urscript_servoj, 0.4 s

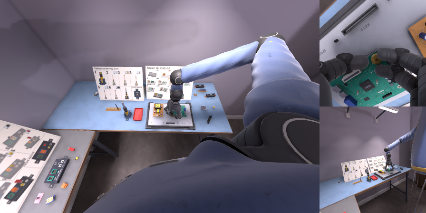R joints 85 57 -113 130 -71 -19 134, 500 -299 829, -1 0 -100, 89 45 -1, 11, tips 0 -18 158, 15 16 160, -15 15 159. Torso joints 771. Base. Head -22 54. Camera 123 -36 1576, 54 -22 -81, -37 -93 0
servoj([1.4888, 0.9870, -1.9751, 2.2679, -1.2327, -0.3271, 2.3345])
rq_move(236)
set_thumb([0.000, -0.018, 0.158])
set_index([0.015, 0.016, 0.160])
set_middle([-0.015, 0.015, 0.159])
set_torso([0.771])
set_base([0.000, 0.000, 0.0000])
set_head([-0.3844, 0.9438])

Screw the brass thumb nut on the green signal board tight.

servoj([1.5063, 0.9844, -1.9974, 2.2590, -1.2163, -0.3189, 1.5524])
rq_move(232)
set_index([0.015, 0.017, 0.160])
set_middle([-0.015, 0.017, 0.161])
